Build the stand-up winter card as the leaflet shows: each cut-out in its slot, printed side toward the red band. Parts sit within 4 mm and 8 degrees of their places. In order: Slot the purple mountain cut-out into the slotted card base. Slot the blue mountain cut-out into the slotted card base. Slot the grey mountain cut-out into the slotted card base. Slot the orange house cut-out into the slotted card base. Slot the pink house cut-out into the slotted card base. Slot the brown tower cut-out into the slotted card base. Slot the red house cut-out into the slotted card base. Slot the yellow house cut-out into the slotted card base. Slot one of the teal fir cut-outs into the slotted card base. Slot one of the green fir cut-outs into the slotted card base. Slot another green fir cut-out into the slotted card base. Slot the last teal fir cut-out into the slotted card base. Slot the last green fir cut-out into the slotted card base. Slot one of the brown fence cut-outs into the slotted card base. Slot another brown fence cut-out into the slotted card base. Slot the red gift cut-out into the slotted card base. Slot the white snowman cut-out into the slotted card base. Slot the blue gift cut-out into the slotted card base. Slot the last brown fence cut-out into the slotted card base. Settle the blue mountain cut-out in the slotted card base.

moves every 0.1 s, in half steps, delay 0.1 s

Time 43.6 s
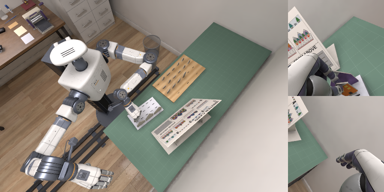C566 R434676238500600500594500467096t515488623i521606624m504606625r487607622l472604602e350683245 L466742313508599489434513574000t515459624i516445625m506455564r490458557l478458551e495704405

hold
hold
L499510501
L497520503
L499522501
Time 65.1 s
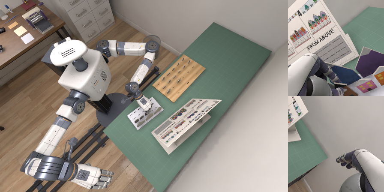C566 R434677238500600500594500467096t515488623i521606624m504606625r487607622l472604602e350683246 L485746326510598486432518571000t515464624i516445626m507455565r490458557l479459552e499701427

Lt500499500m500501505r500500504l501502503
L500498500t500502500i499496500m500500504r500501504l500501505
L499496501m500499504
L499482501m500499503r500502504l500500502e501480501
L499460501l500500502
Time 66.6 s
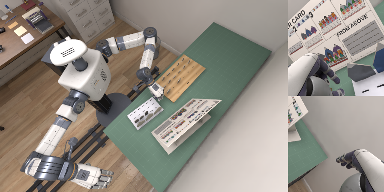C566 R434677238500600500594500467096t515488623i521606624m504606625r487607622l472604602e350684245 L507736349509599490427514567003t515466624i515440626m507456574r490460566l479461560e497694453

L583500578503494503500
L583500578503494503500
L568512564504496501500
L544534543
L520542520501498501500
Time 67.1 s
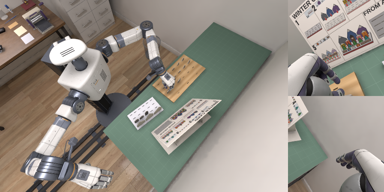C566 R434677238500600500594500467096t515488623i521606624m504606625r487607622l472604602e350684245 L527737367508599493424510564003t515466624i515440626m507456574r490460566l479461560e491695469

hold
hold
L499500499
hold
L500504500
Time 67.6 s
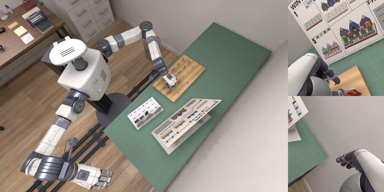C566 R434677238500600500594500467096t515488623i521606624m504606625r487607622l472604602e350684245 L529742370507600493424510564003t515466624i515440626m507456574r490460566l479461560e490697471

L500518500
L500532500e500506500
L500534500
L500524500t500496500i501506500
L500516500
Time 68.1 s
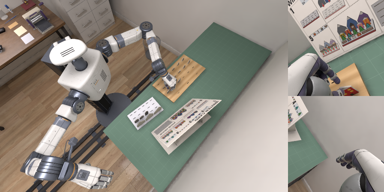C566 R434677238500600500594500467096t515488623i521606624m504606625r487607622l472604602e350684245 L529747370507600493424510564003t515466624i515440626m507456574r490460566l479461560e490698471

L500514500t500496500i501507499
Lt500496500i501506499
L500504500t500496500
Lt500498499i500502499
L500500500t501494497i501507497m500500498r500500498l500500498
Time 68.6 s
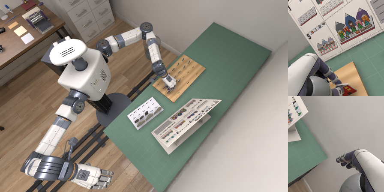C566 R434677238500600500594500467096t515488623i521606624m504606625r487607622l472604602e350684245 L529750370507600493424510564000t515462625i517447626m507456574r490460566l479461560e490700471

L500492500t501493497m500500497r500500497
L500480500i501508498m500500497l501500497
L500462500i501507498m500500497r500500497
L500454500m500500497r500500497l501500498
L500464500m500500497r500500497l500500498
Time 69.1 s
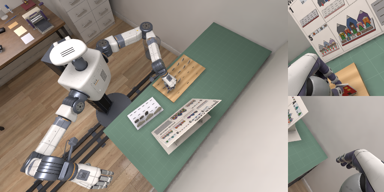C566 R434677238500600500594500467096t515488623i521606624m504606625r487607622l472604602e350684245 L529746370507600493424510564000t515462624i517448626m507456570r490460563l479461557e490698471

hold
Lm500500497r500500497l500500498
hold
Lm500500497r500499498l500499498
L493494493
L483484483500502500500
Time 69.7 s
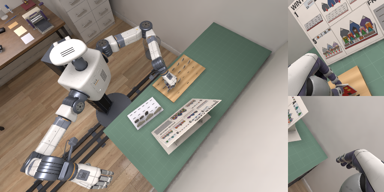C566 R434677238500600500594500467096t515488623i521606624m504606625r487607622l472604602e350684245 L529742370507600493424510564000t515462624i517448625m507456565r491460559l479460553e490697471

L464480462499504499500m500499499r499499499l500499499
L443488441499506499500e517490460
L429496424499506499500
L424498420499506499500r500499499
L423500419499508499500
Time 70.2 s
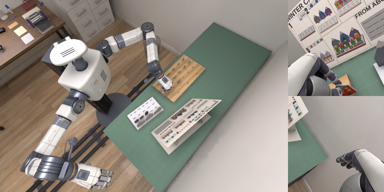C566 R434677238500600500594500467096t515488623i521606624m504606625r487607622l472604602e350684245 L519739360508599492426511566000t515462624i517448625m507455564r490459557l478459552e493695463

L421500420497508500500e522496421
L423502422497508500500
L424500420499508499500
L433510431499506499500
L454524452497504500500
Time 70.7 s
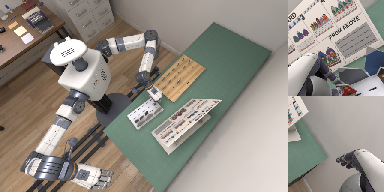C566 R434676238500600500594500467096t515488623i521606624m504606625r487607622l472604602e350683245 L500739340508599490430512571000t515462624i517448625m507455564r490458557l478459552e499695444

L476530476
L491518492
L499506499
hold
hold
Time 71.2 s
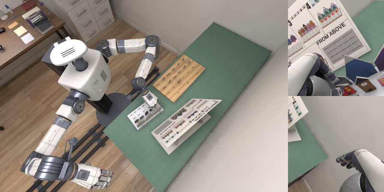C566 R434676238500600500594500467096t515488623i521606624m504606625r487607622l472604602e350683245 L494743333508599489432513572000t515462624i517448625m507455564r490458557l478459552e499698436

L500512500
L497522500
L497522500
L500514500
L503510500
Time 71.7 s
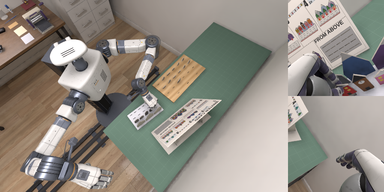C566 R434677238500600500594500467096t515488623i521606624m504606625r487607622l472604602e350683245 L493746333508599489432513572000t515462624i517448625m507455564r490458557l478459552e499700436

L506512500
L503514500e500500500
L500514500
L497508500
L497504500
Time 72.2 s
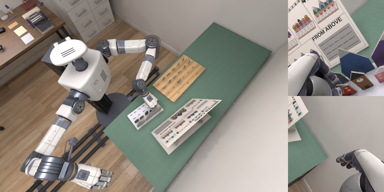C566 R434677238500600500594500467096t515488623i521606624m504606625r487607622l472604602e350683245 L494749333508599489432513572000t515462624i517448625m507455564r490458557l478459552e499701436

hold
hold
L500500500497500497500
L500502500496500496500t501494498i501505498
L499502501496500496500t500498499i500502499
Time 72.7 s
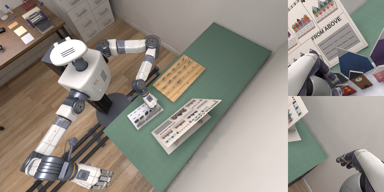C566 R434677238500600500594500467096t515488623i521606624m504606625r487607622l472604602e350683245 L494750333508599488432514572000t515462624i517448625m507455564r490458557l478459552e499702436

L501504501t500501500i500499500
Lt500503500i500498500
hold
L500500500
Li499497500m500500501r500500501l500500501
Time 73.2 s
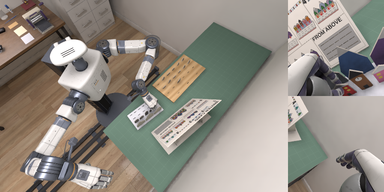C566 R434677238500600500594500467096t515488623i521606624m504606625r487607622l472604602e350683245 L494750333510599487432517571000t515464624i517446625m507455564r490458557l478459552e499703437

Lt500499500i499497500m500499503r500502503l500500503
L501486501t500502500i499494500m500502507r500501506l500501503
L504460504m500501505r500501505l500500503
L519440518r500501503l501502503
L540434542501498501500m499500502r500501503l501502503
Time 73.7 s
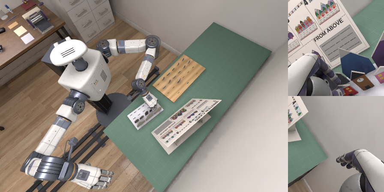C566 R434677238500600500594500467096t515488623i521606624m504606625r487607622l472604602e350683245 L494747333510599487432517571001t515466624i516441625m507456570r490460562l478459555e499701437

L563452564501496501500r500500502l501501503e488466575
L577474578501496501500m500500502r500500502l500500502e482478589
L583492584504496501500m500500502l500500502e478490591
L583500584503496503500t500500501m500500502r500500501e474498587
L584500585503494503500m500500502e472498577
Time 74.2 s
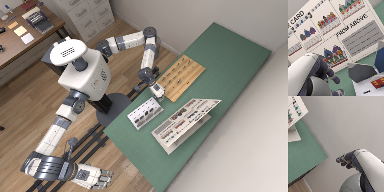C566 R434676238500600500594500467096t515488623i521606624m504606625r487607622l472604602e350684245 L509737349509599488430515570003t515466624i516440625m506456572r490460565l479461559e496695455

L581500586e470500571
L584498585503494500500e471500564
L583502584503494500500e471500555
L581500583504494501500e475498545
L583500584e475502543
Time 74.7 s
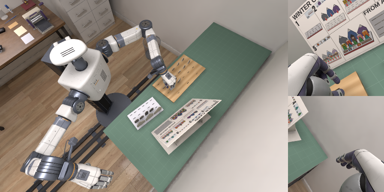C566 R434676238500600500594500467096t515488623i521606624m504606625r487607622l472604602e350684245 L530737370509599491427513567003t515466625i516440625m506456574r490460566l479461560e489695472

L584498585501496501500e478496534
L581502586501494501500e483500526
L570512571
L546536545501498501500
L520542520
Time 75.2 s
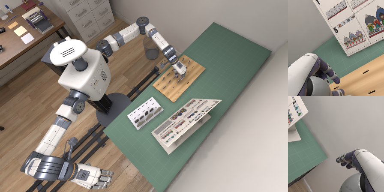C566 R434676238500600500594500467096t515488623i521606624m504606625r487607622l472604602e350683245 L549738390507599493424510564003t515466625i516440625m506456574r490460566l479461560e484695480

L506528506
hold
hold
hold
L500518500
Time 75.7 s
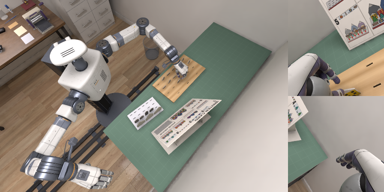C566 R434677238500600500594500467096t515488623i521606624m504606625r487607622l472604602e350683245 L552744393507600493424510564003t515466625i516440625m506456574r490460566l479461560e484697480

L500534500
L500536500
L500524500t500494500i500504500
L500518500
L500514500t500494500i500505500
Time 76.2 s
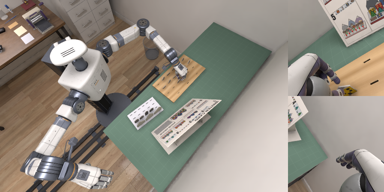C566 R434677238500600500594500467096t515488623i521606624m504606625r487607622l472604602e350683245 L552750393507600493424510564000t515464625i516441625m506456574r490460566l479461560e484699480

Lt501494499i501505500
Lt500496500i500505500
Lt500497499i500502499
Lt501493498i501506498m500500499r500499499l500500499
L500492500t501491496i501508496m500500497r500500497l501500497
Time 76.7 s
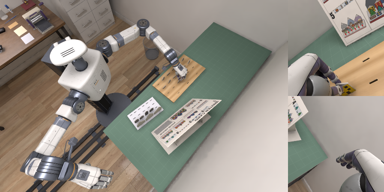C566 R434677238500600500594500467096t515488623i521606624m504606625r487607622l472604602e350683245 L552751393507600493424510564000t515460625i516445626m506456574r490460566l479461560e484700480

L500482500t501492497
L500462500t501492497i502509497m500500497r500500497
L499454499m500500497r500500497l501500497
L500462500m500500497
Lm500500497r500500497
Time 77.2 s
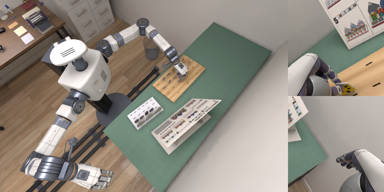C566 R434677238500600500594500467096t515488623i521606624m504606625r487607622l472604602e350683245 L552744393507600493424510564000t515459624i517445626m506456570r490460561l479461556e484698480

Lm500500497r500500497l500500498
hold
Lm500500497r500499498l500499498
L493494493e503492497
L483482483e503486497
L466480464m500499499r499499499l500499499e506486491
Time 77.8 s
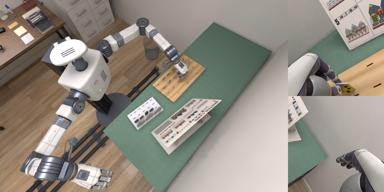C566 R434677238500600500594500467096t515488623i521606624m504606625r487607622l472604602e350683245 L552743393507600493424510564000t515459624i517445626m506456565r491460558l479460552e484697480

L446486441500502497500
L431498424500504497500
L426500421500504500500t501492498r500498499l500499500
L424502420499504501500
L424500420499504499500e524494459
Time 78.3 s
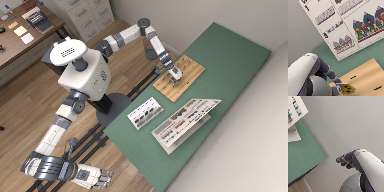C566 R434677238500600500594500467096t515488623i521606624m504606625r487607622l472604602e350683245 L538740378508599493425511565000t515459624i517445626m507455564r490458557l479459552e487696476

L426500419499504499500
L427500420500504500500
L424502420499504501500
L426500421499504499500
L424500420499506499500
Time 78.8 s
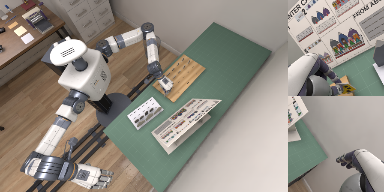C566 R434677238500600500594500467096t515488623i521606624m504606625r487607622l472604602e350683245 L520740359508599492427511568000t515459625i517445626m507455564r490457556l478458552e493696463

L426500419e523496419
L436510431500504500500
L456526454
L477532478
L493520493497500500500
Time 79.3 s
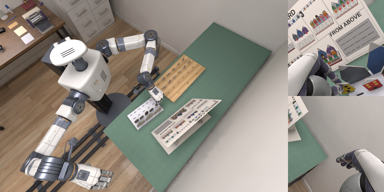C566 R434677238500600500594500467096t515488623i521606624m504606625r487607622l472604602e350683245 L504742341509599491430512570000t515459625i517445626m507455564r490457556l478458552e498697446

hold
hold
hold
L499510499503498503500t502492497
L497520500506496503500
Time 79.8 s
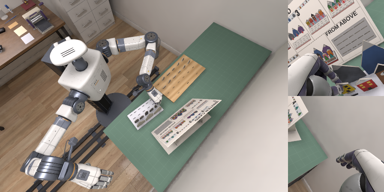C566 R434677238500600500594500467096t515488623i521606624m504606625r487607622l472604602e350683245 L503745340509599490430513570000t515459625i517445626m507455564r490457556l478458552e498699445

L497522500
L500514500
L503512500
L506512500
L503514500
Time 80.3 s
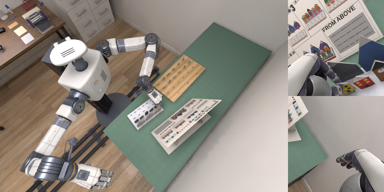C566 R434677238500600500594500467096t515488623i521606624m504606625r487607622l472604602e350683245 L503749340508599493428511569000t515459624i517445626m507455564r490457556l478458552e499700443

L500514500
L497510500
hold
hold
L500502500
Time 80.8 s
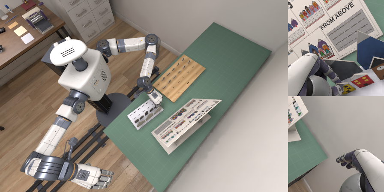C566 R434677238500600500594500467096t515488623i521606624m504606625r487607622l472604602e350683245 L503751341508599493428511569000t515459624i517445626m507455564r490457556l478458552e498702443

hold
hold
L500502500497500497500
L499502501494500497500t501494498i500506498
L499502501494500497500t501498499i500502499
L500504500t500501500i500499500
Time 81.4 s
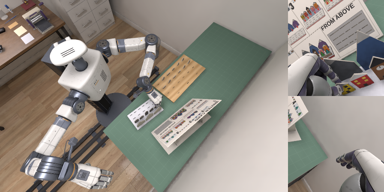C566 R434677238500600500594500467096t515488623i521606624m504606625r487607622l472604602e350683245 L503751341509599490429513569000t515459624i517445626m507455564r490457556l478458552e498702444

Lt500503500i500497500
Lt500503500i500497500
hold
Lt500502500i500499500m500500502r500501502l500501502
Lt500502500m500502504r500502504l500502503
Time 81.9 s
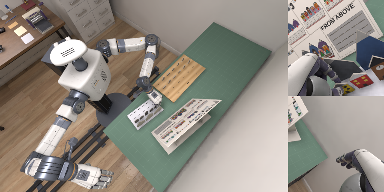C566 R434677238500600500594500467096t515488623i521606624m504606625r487607622l472604602e350683245 L503752340509599490429514569000t515462624i517442626m507455564r490457556l478458552e498703444

Li499501500m500501503r500501503l500501502
L503486503t500504500i499498500m500502505r500503504l501502503
L506462508m500502504r500501505l501502503e500470508
L520452528m500502504l501502503
L540466556501498501500m500500502r500499503l500500502
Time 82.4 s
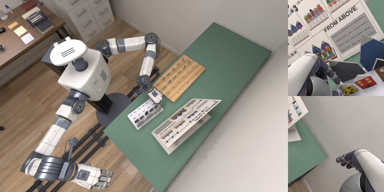C566 R434677238500600500594500467096t515488623i521606624m504606625r487607622l472604602e350683245 L504747342510599490429514569002t515466624i516440626m507458571r490460563l479462556e498701445

L560484581m500499502r500500502
L569494593r500500502l500500501
L570498594500498500500l500500501e467492588
L567500591501498501500m500499501l500500501e465488581
L567500591501498501500m500499501l500499501
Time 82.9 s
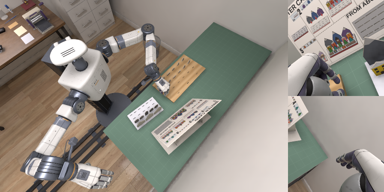C566 R434676238500600500594500467096t515488623i521606624m504606625r487607622l472604602e350684245 L518744362509599491427513567003t515467624i516440626m507457573r490460566l479462559e493698465

L567500591501498501500
L569500593
L569500593500496500500
L569500593
L567500591501498501500e471494538
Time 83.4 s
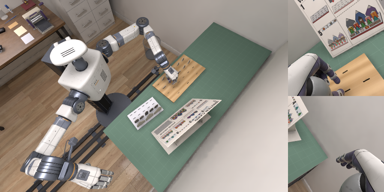C566 R434677238500600500594500467096t515488623i521606624m504606625r487607622l472604602e350684245 L535744385508599491426512566003t515467624i516440626m507457574r490460566l478461559e483697481

L567500591501498501500e476492533
L567500591e479494527
L569500593503498500500
L569498593503498500500
L567500591
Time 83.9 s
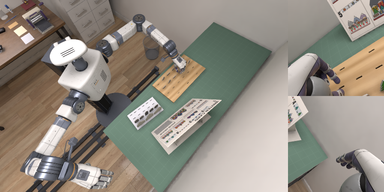C566 R434676238500600500594500467096t515488623i521606624m504606625r487607622l472604602e350684245 L552744407508599493425510565003t515467624i516440626m507457574r490460566l478461559e477696489

L569500593500496500500
L559506580
L544518560
L526520534
hold
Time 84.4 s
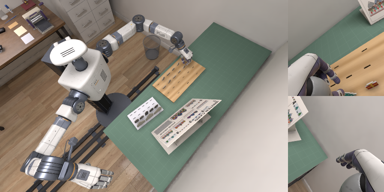C566 R434676238500600500594500467096t515488623i521606624m504606625r487607622l472604602e350683245 L566746426507599493424510564003t515467624i516440626m507457574r490460566l478461559e476698490

L503502503
hold
hold
L500520500
L500536500
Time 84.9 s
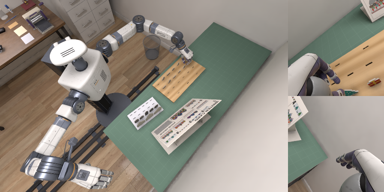C566 R434677238500600500594500467096t515488623i521606624m504606625r487607622l472604602e350683245 L567747427508599493424510564003t515467624i516440626m507457574r490460566l478461559e476699490

L500540500e501504499
L500532500t500495500i500505500
L500522500
L500516500i501506500
L500508500t500496500i501506500
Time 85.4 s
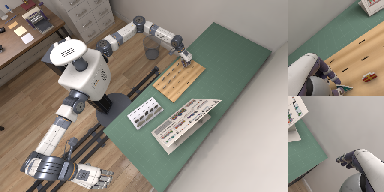C566 R434677238500600500594500467096t515488623i521606624m504606625r487607622l472604602e350683245 L567755427507600493424510564000t515463624i516444626m507457574r490460566l478461559e476700490

Lt500496500
Lt500499500
L500498500t501496499i501506498r500500499
L500492500t501493497i501509496m500500497r500500497l501500497
L500482500t501492497i501508497
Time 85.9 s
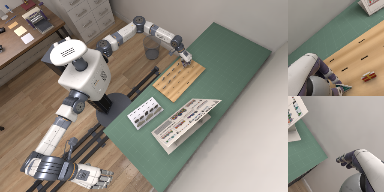C566 R434677238500600500594500467096t515488623i521606624m504606625r487607622l472604602e350683245 L567755427507599493424510564000t515462625i517447626m507456574r490460566l478461559e476700490

L500464500t501490497i501509497m500500497r500500497
L500454500m500500497r500500497l501500498
L500464500m500500497r500500497l500500498
L500484500501500501500t501492497m500500497r500500497l500500498
Lm500500497r500500497l500500498
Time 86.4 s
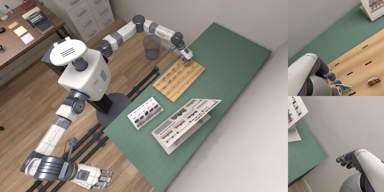C566 R434677238500600500594500467096t515488623i521606624m504606625r487607622l472604602e350683245 L567748427508599493424510564000t515461624i516447626m507456569r490460561l479461555e476698490

hold
Lm500500497r500499498l500499498
L499486499
L496460496
L483438480m500499499r499499499l500499499
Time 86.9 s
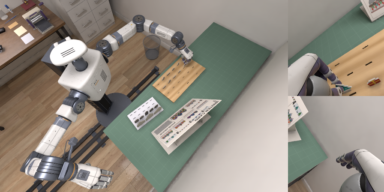C566 R434677238500600500594500467096t515488623i521606624m504606625r487607622l472604602e350683245 L567746427507600494424509564000t515461624i516448626m507456565r491459558l479460552e476698490

L460432458
L437446436500502500500
L423468422r500499499e493484507
L417492416500504500500e496490504
L416500415e500492500
